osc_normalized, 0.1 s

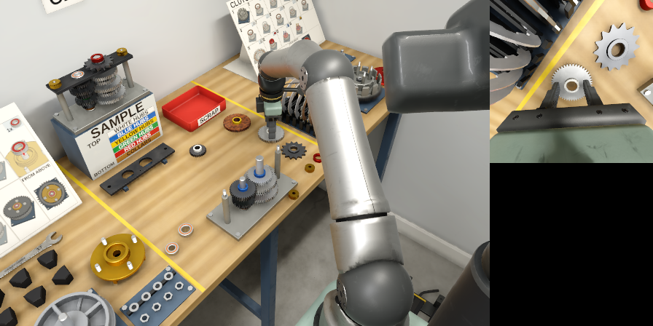R 567 -393 23, 0 0 -100, -71 70 0, 46. Base. Camera -32 361 816, 49 -52 -70, -75 -66 -3

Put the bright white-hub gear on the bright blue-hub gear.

[0.000, 0.001, -0.003, 0.000, 0.000, 0.000, 0.67, 0.000, 0.000, 0.000]
